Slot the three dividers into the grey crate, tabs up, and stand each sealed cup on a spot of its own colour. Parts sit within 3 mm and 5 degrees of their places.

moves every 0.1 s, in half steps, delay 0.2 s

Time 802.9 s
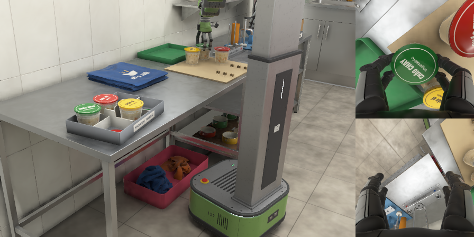C524 R631599835500600500407500464126t518426647i518574647m482574647r482426647e618564763 L542629821500600500536500407075t519548647i518456646m482457646r482544646e543561743

L466402468
L440418442
L421452419
L409480409
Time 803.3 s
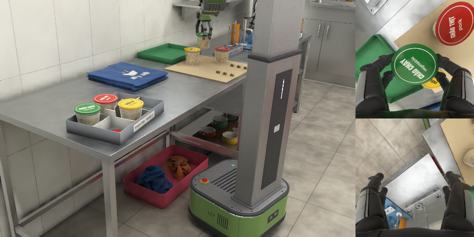C524 R631599835500600500407500464126t518426647i518574647m482574647r482426647e618564763 L540611818500600501536501407076t519548647i518456646m482457646r482544646e542560741

L405496405
L407498405
L411500403
L413498401
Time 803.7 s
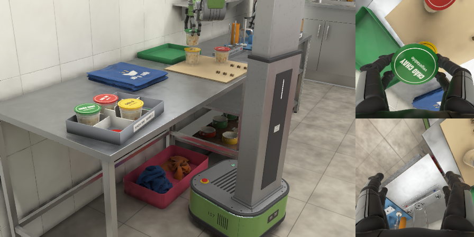C524 R631599834500600500407500464126t518426647i518574647m482574647r482426647e618564763 L521605800500600502536501407076t519548647i518456646m482457646r482544646e534566727

L413498399
L413498395
L415498393
L417498393
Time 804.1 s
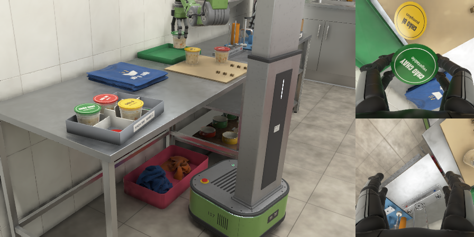C524 R631599834500600500407500464126t518426647i518574647m482574647r482426647e618564764 L503605780500600502536501407076t519548647i518456646m482457646r482544646e529569711

L421500393
L425500391
L427498387
L429498385
